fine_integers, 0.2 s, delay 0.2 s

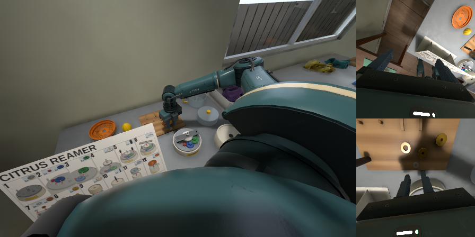R 427 -306 862, 0 1 -100, -7 -100 -1, 28. L 505 313 1252, 0 0 -100, 0 -100 0, 110. Base. Head -42 48. Camera 88 -53 1382, 50 -45 -74, -67 -74 0
42652,-30638,86165,-31274,1111,-18,2773,50527,31340,125209,31414,16,-2,11000,0,0,0,-7339,8381

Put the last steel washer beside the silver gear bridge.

43931,-31130,83077,-31234,1929,-23,2773,50515,31358,125207,31409,17,-7,11000,-22,2,-2,-7333,8378
